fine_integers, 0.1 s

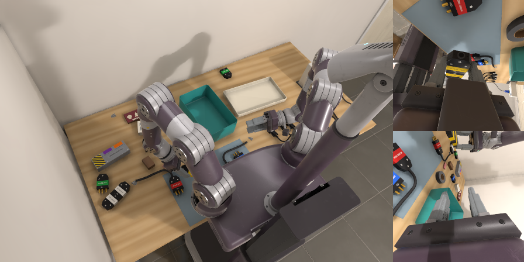R 299 -163 1005, 27 93 -27, 12 24 96, 42. L 262 165 949, -36 -49 -80, 83 -56 -3, 49. Base. Camera -182 441 2044, 45 -31 -84, -47 -88 7
29880,-16304,100543,3928,23605,18071,4200,26153,16457,94887,24148,13022,-8372,4916,0,0,0

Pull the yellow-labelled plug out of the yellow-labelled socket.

29863,-16337,100566,3933,23615,18054,4200,27690,12138,96092,22488,14562,-8480,3924,25,14,-6
